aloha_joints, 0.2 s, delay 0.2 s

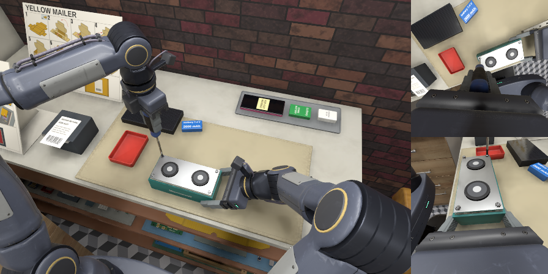R joints 2 33 1 113 48 49 49, 411 -36 826, -4 82 -58, 100 5 0, 90. L joints 7 23 46 82 -32 94 -165, 437 127 1019, 0 0 -100, -42 -91 0, 29. Torso joints 385. Base. Camera 69 -184 1542, 56 25 -79, 37 -93 -4
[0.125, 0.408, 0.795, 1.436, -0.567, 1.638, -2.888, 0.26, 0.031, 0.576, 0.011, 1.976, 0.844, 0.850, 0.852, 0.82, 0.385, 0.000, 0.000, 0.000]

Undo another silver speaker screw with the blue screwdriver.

[0.091, 0.391, 0.738, 1.444, -0.544, 1.623, -2.619, 0.00, 0.027, 0.577, 0.010, 1.977, 0.842, 0.845, 0.856, 0.73, 0.385, 0.000, 0.000, 0.000]
